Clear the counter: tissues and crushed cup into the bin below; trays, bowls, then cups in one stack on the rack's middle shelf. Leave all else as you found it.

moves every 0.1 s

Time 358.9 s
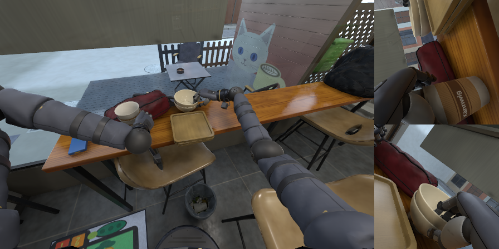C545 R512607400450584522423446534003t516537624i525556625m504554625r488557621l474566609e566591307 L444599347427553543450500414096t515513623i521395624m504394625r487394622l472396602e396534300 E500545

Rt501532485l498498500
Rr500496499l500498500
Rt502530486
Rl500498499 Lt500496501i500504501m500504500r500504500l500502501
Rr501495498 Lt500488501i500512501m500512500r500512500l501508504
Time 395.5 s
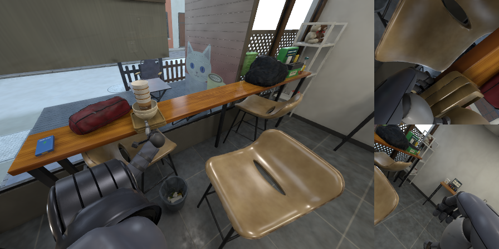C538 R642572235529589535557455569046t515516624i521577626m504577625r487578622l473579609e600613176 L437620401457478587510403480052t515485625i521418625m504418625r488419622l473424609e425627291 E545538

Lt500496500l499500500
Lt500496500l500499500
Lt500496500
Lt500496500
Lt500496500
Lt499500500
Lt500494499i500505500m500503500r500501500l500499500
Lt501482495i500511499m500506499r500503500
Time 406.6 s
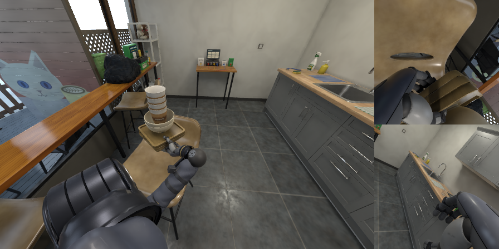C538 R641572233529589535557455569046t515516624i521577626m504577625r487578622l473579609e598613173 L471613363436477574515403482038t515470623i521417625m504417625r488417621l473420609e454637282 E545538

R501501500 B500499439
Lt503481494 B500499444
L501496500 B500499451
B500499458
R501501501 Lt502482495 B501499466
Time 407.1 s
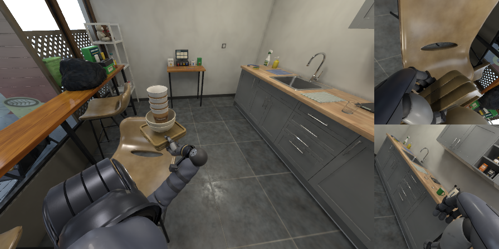C538 R642572235529589535557455569046t515516624i521577626m504577625r487578622l473579609e599613175 L472613364436477574515403482038t516470623i521417625m504417625r488417621l473420609e456637285 E545538

L498496499 B501499474
B500499483
R499500498 L497496498 B500499492
Lt502481494 B502499498
B507499500
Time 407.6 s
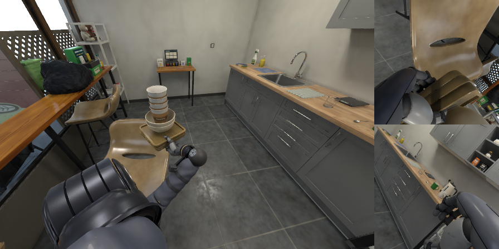C538 R642572235529589535557455569046t515516624i521577626m504577625r487578622l473579609e600613176 L472613364437477574515403482038t516470623i522417625m504417625r488417621l473420609e456637285 E545538

R501500500 B514499501
B521499502
Lt501482495m500514497 B528500505
R503501499 B535500506
B541500505
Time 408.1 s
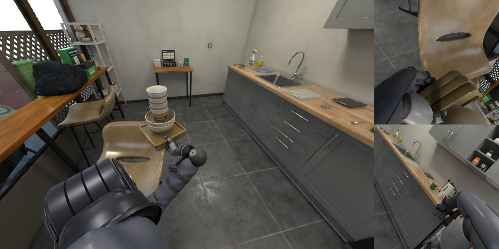C538 R642572235529589535557455569046t515516624i521577626m504577625r487578622l473579609e600613176 L472613364437477574515403482038t516470623i522417625m504417625r488417621l473420609e456637285 E545538

B547500504
Lt501481494 B552500504
B557501504
B562501504
B565501503
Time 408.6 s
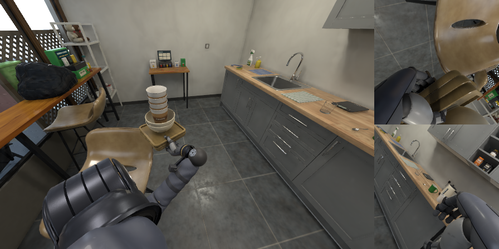C538 R642572235529589535557455569046t515516624i521577626m504577625r487578622l473579609e600613176 L472613364436477574515403482038t516470623i522417625m504417625r488417621l473420609e456637285 E545538

B568501501
B571501500
B573501500
B573501499
Ll501503500 B573501498
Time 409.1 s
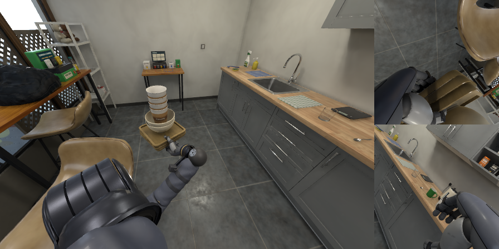C538 R642572235529589535557455569046t515516624i521577626m504577625r487578622l473579609e599613175 L472613364436477574515403482038t516470623i522417625m504417625r488417621l473420609e456637284 E545538

Li499521496 B573500497
B572500497
Lr500507499 B570500498
Ll500503501 B568501499
Li499521497 B565501499
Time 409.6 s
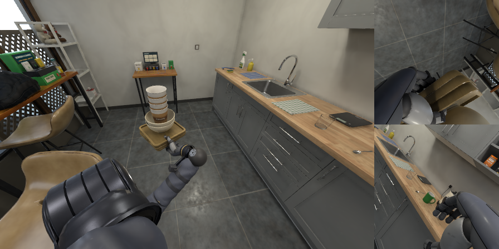C538 R642572235529589535557455569046t515516624i521577626m504577625r487578622l473579609e599613175 L472613364437477574516403483038t516470623i521417625m504416625r488417621l473420609e456637284 E545538

Ll500502500 B561500498
Ll500501500 B556500497
Ll500501500 B551500498
Lt502481495l500502500 B546500500
B540500499
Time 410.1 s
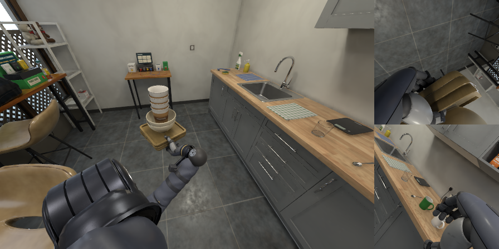C538 R642572235529589535557455569046t515516624i521577626m504577625r487578622l473579609e599613175 L472613364437477574516403483038t515470623i521417625m504416625r488416621l473419609e455637284 E545538

B534500499
Lt503481494l500503501 B527500499
B520500500
B513500500
Ll500501500
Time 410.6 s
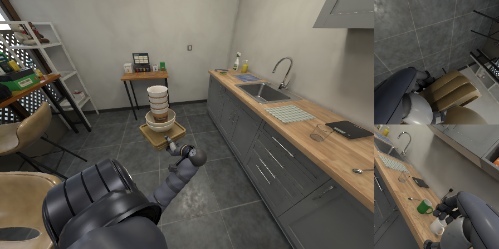C538 R642572235529589534557455569046t515516624i521577626m504577625r487578622l473579609e599613175 L471613364437477574516403483038t516469623i521417625m504416625r488417621l473419609e455637284 E545538

B501500501
B501500502
Lr500507500 B502500503
B502500505
B503500507
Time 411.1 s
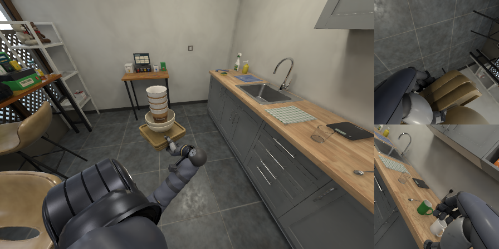C538 R642572235529589535557455569046t515516624i521577626m504577625r487578622l473579609e600613175 L472613364436477574516403482038t516469623i521417625m504416625r488416621l473419609e456637284 E545538

B504500508
B505500509
B505500510
B506500512
B506500513
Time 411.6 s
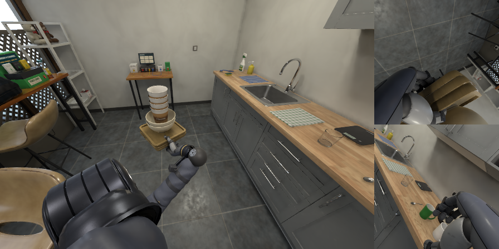C538 R642572235529589535557455569046t515516624i521577626m504577625r487578622l473579609e600613175 L472613364437477574516403483038t516469623i521417625m504416625r488416621l473418609e456637284 E545538

B507501514
B508501515
Lm500514498 B508501515
Ll499502500 B508501515
B508501516
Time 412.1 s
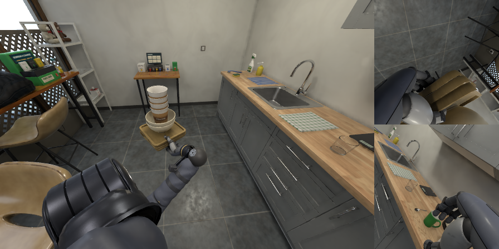C538 R642572235529589535557455569046t515516624i521577626m504577625r487578622l473579609e600613175 L472613364437477574516403483038t516469623i521417625m504416625r488416621l473419609e456637284 E545538

B509501517
Ll500503500 B509501517
B509501517
B509501517
B509501517
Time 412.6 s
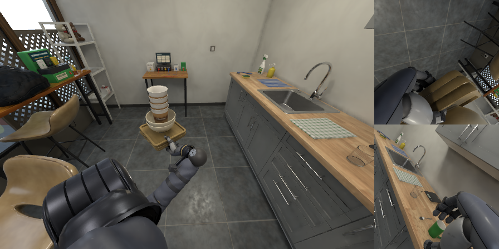C538 R642572235529589535557455569046t515516624i521577626m504577625r487578622l473579609e600613175 L472613364437477574516403483038t516469623i521417625m504416625r487416621l473419609e456637284 E545538

B509501517
B509501517
B509501517
B508501516
B508501515
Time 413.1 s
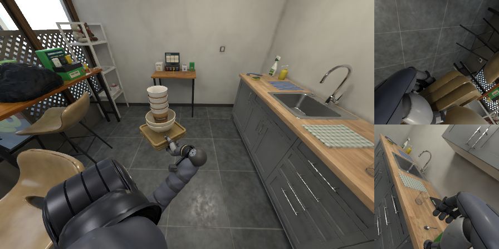C538 R642572235529589535557455569046t515516624i521577626m504577625r487578622l473579609e600613175 L472613364437477574516403483038t516469623i521417625m504416625r487416621l473419609e456637284 E545538

B507501515
B507501514
B507501513
B506501512
B505500511
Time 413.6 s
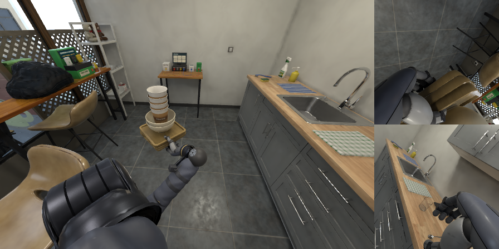C538 R642572235529589535557455569046t515516624i521577626m504577625r487578622l473579609e600613175 L472613364437477574516403483038t516469623i521417625m504416625r487416621l473419609e456637284 E545538

Lt502482494 B505500510
B505500509
B504500507
Lt502482495 B502500506
B502500505
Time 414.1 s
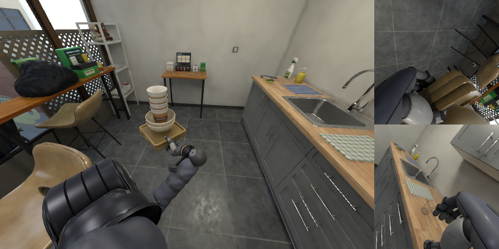C538 R642572235529589535557455569046t515516624i521577626m504577625r487578622l473579609e599613175 L472613364436477574516403483038t516469622i521417625m504416625r487416621l473419609e456637284 E545538

B501500504
hold
B500500502
B501500503
B502500504
